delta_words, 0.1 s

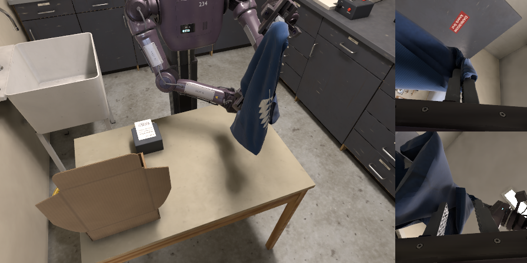R 209 577 710, 25 -80 -55, 60 -31 74, 41. L 210 331 656, -18 -14 -97, 51 -86 3, 3. Base. Camera 1759, 0 74 67, 100 0 0

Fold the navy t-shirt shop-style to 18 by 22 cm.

R right 1 up 7 near 4 L right 0 tipaway 0 close 3 B500500500
